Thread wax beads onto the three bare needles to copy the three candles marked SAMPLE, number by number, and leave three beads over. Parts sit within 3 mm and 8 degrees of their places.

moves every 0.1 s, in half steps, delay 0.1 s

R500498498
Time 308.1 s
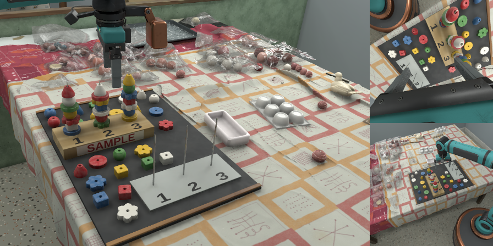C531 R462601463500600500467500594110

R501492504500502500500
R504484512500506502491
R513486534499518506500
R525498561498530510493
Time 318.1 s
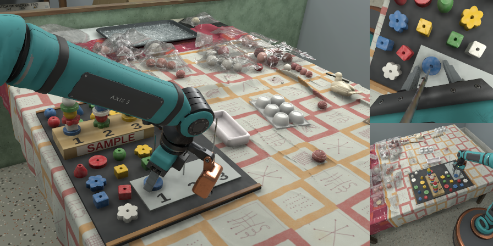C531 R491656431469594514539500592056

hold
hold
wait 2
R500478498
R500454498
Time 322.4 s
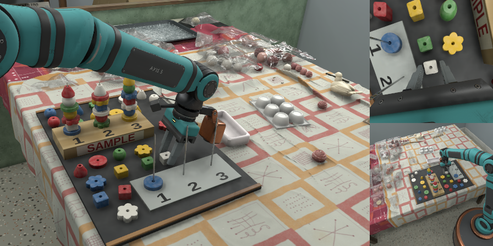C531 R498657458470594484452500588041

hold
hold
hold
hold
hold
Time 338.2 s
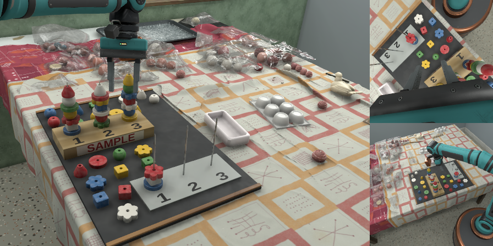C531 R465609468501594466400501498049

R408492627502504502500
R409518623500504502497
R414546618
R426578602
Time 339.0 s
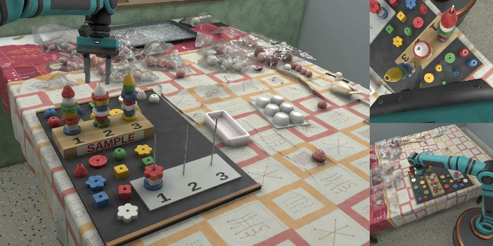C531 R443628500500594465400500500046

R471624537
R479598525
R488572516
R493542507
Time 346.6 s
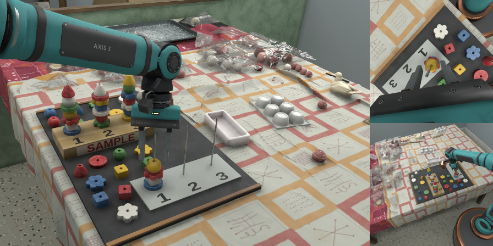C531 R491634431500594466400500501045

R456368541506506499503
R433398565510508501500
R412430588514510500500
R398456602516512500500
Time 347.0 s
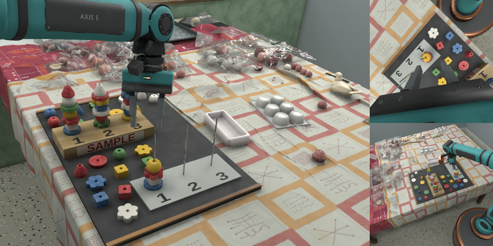C531 R482617440499596471400501504048

R389470609516514500503
R385474612518514499500
R385476614518514499500
R385478614518514499500
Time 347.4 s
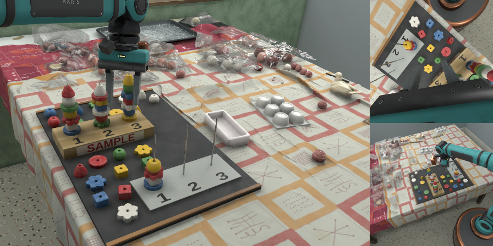C531 R465612457499598479401501511051

R385478614518512499503
R385480614518512499500
R385482614518512499500
R387498612518514499500
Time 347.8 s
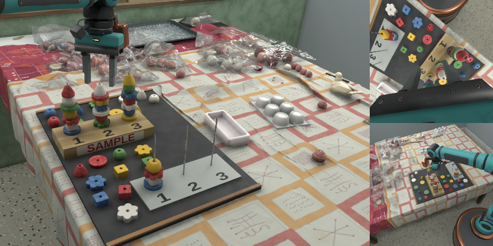C531 R448609475499599488402501517054

R391520607518514499503
R407558593516512498500
R424596574514508498500
R443626555510506499500
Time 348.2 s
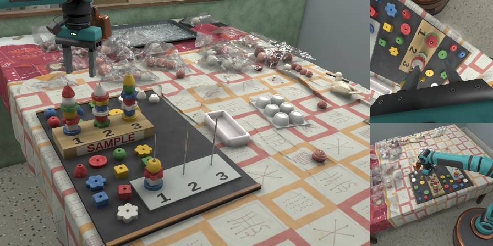C531 R434616490500600496403501524057

R456640541508506501500
R466642531506504501500
R472634526506504499500
R480610517
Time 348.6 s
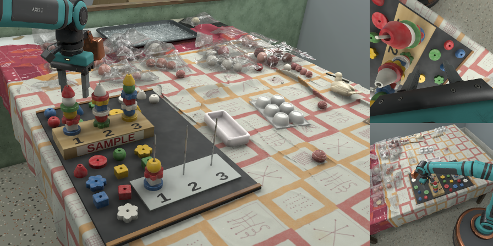C531 R428637496500600499403500526057

R487584510
R492550503
hold
R498508498
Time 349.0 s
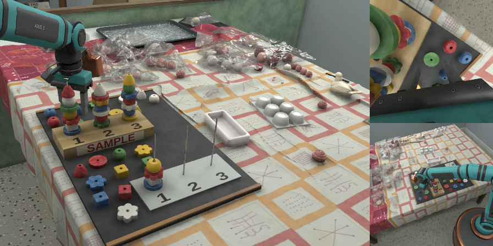C531 R426648498500600500404500527057

hold
hold
hold
R500512498
R500528498
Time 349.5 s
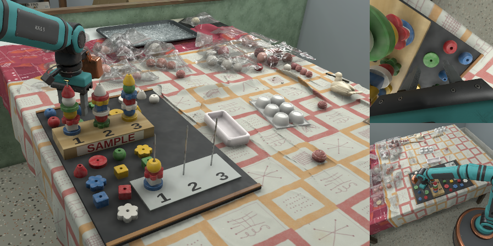C531 R426648498500600500404500527057

R500546498
R497554496
R498546498
R497534496
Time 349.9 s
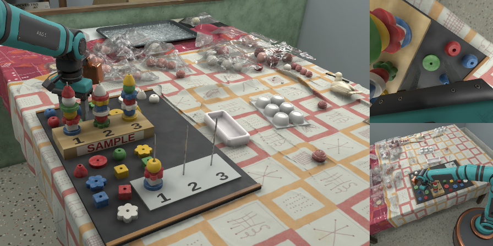C531 R426655498500600500404500527057

R500518498
R500508498
hold
R500500498500500500481
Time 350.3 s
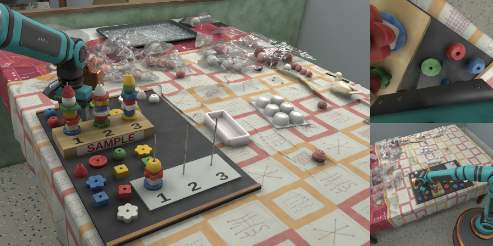C531 R426659498500600500404500527057

hold
hold
hold
hold
hold
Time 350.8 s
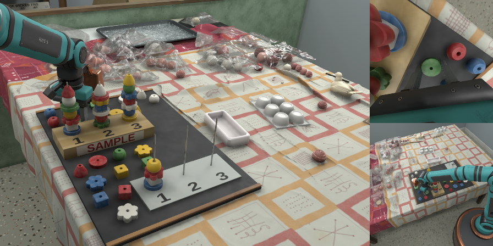C531 R426659498500600500404500527047

R498478498
R499454496
R503416492
R510386486
R517364479
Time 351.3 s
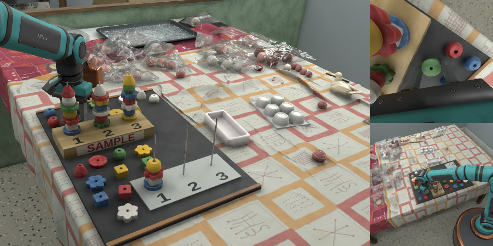C531 R426652497500600500404500527047

R522356474500498500500
R528354468
R531356463
R540362456500498500500
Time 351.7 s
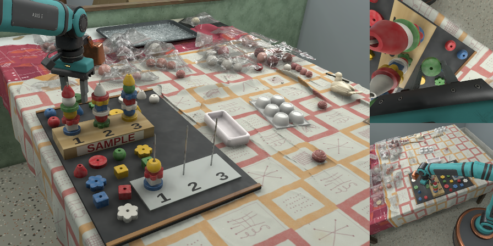C531 R430630494500600500403500526047

R549372446500496500500
R566398428
R580428411500494500500
R592460399
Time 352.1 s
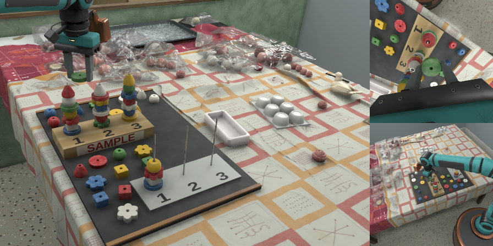C531 R438612485500600501403500524047

R600484394500494498500
R601502392498494498500
R603510392498494498500
R603512390498494498500
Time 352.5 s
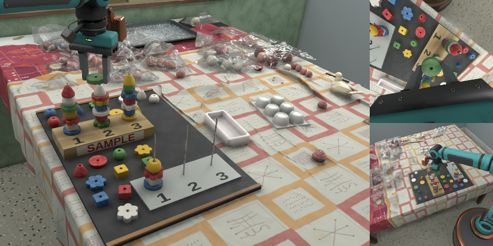C531 R453609470500600501402500521047

R603514390500494498500
R603514390500494498500
R605514389500494498500
R605514389500494498500
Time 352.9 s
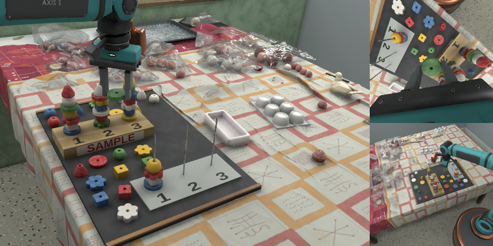C531 R469612453500600501402500518047

R603516392498494498500
R594514399498494498500
R582514413
R557518437
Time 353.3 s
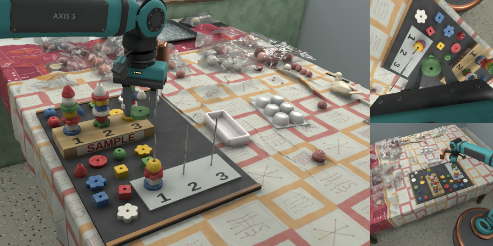C531 R485614437500600501401500515047

R535522461500498500500
R515518480
hold
hold
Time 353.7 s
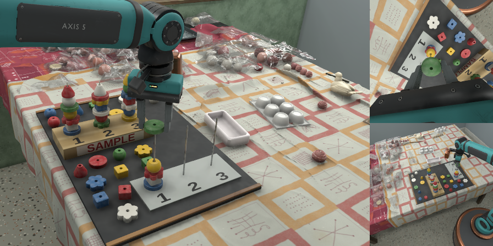C531 R491617431500600500401500514047

hold
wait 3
R498500500
hold
hold
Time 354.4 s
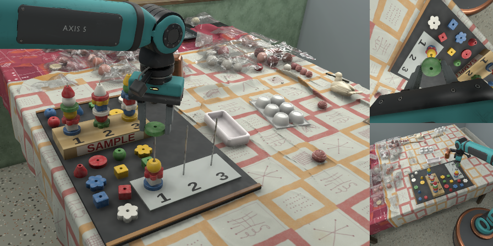C531 R491618431500600500401500514047

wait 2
R500500498
R497504496
R497512496
R498522498
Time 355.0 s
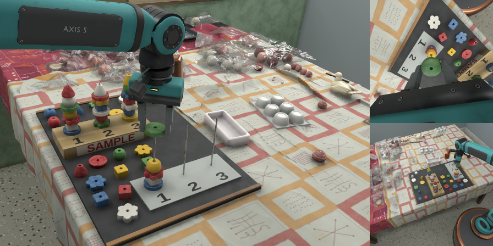C531 R491618431500600500401500514047

R498540498
R500560498
R500580498
R500592498
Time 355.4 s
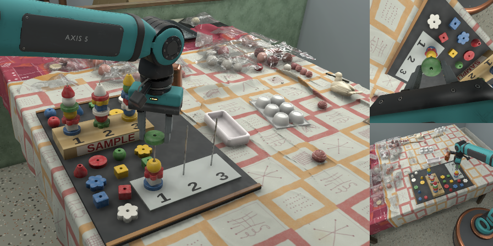C531 R491627431500600501401500514047

R498582498
R498562498500500498510
R498536498
hold
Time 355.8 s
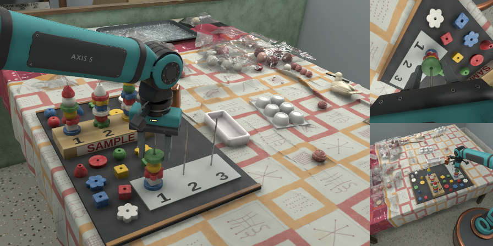C531 R491638431500600500401500514057

hold
hold
hold
R500478498
R499458504
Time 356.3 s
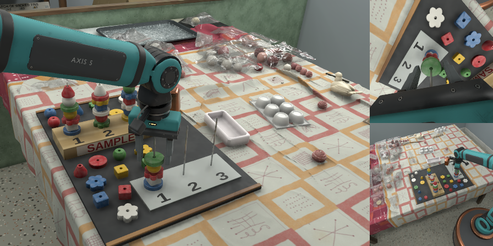C531 R491639431500600500401500514057

R496434531
R493424564
R490432598
R490446625500500500497
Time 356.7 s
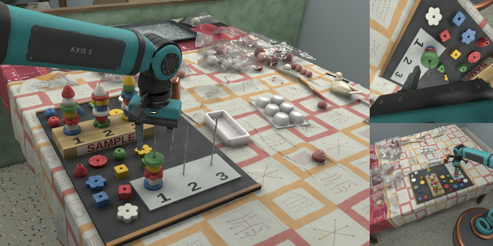C531 R491630436501600500401500514057

R488460639
R487468645
R487470647
R487468647
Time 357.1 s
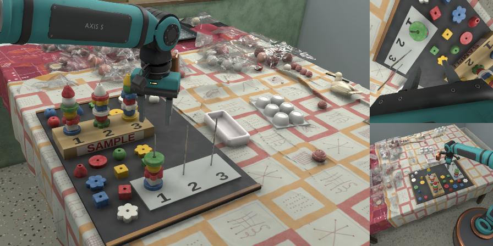C531 R489623458501600500401501514054

R487468647
R487468647502500502497
R487470645
R487476645
